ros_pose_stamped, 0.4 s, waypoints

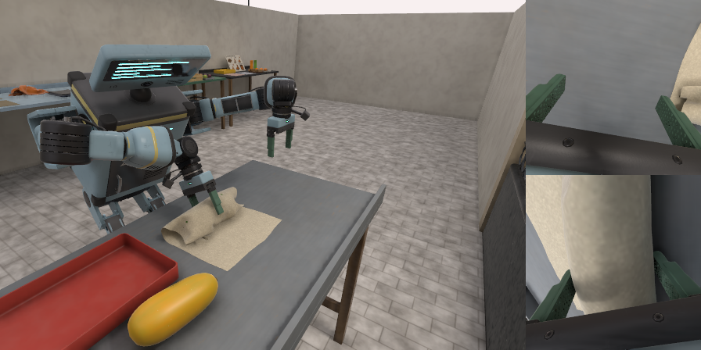R 496 -19 44, 48 5 -88, -87 -8 -48, 88. L 522 298 178, 1 0 -100, 10 -100 0, 110. Base. Camera 1122 -524 541, -58 70 -42, 76 65 3
right_pose: {position: {x: 0.4960, y: -0.0190, z: 0.0436}, orientation: {x: -0.717, y: 0.651, z: -0.168, w: 0.184}}
right_gripper: {position: 0.0881}
left_pose: {position: {x: 0.5221, y: 0.2980, z: 0.1781}, orientation: {x: -0.999, y: -0.048, z: -0.003, w: 0.001}}
left_gripper: {position: 0.1100}
base: {forward: 0.0000, left: 0.0000, turn_left: 0.000}

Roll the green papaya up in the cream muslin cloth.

right_pose: {position: {x: 0.4969, y: -0.0188, z: 0.0442}, orientation: {x: -0.716, y: 0.650, z: -0.172, w: 0.187}}
right_gripper: {position: 0.0703}
left_pose: {position: {x: 0.5223, y: 0.2982, z: 0.1781}, orientation: {x: -0.999, y: -0.048, z: -0.003, w: 0.001}}
base: {forward: 0.0001, left: 0.0002, turn_left: 0.000}
